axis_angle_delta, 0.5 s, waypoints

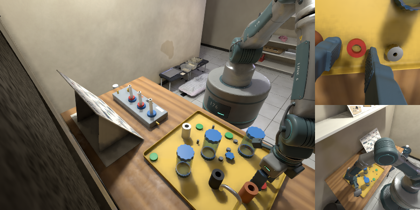R 435 360 37, -9 2 -100, -96 26 9, 45. Base. Camera 857 328 569, -47 -61 -64, -77 63 -4

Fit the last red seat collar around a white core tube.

position: 0.0 0.0 -2.3
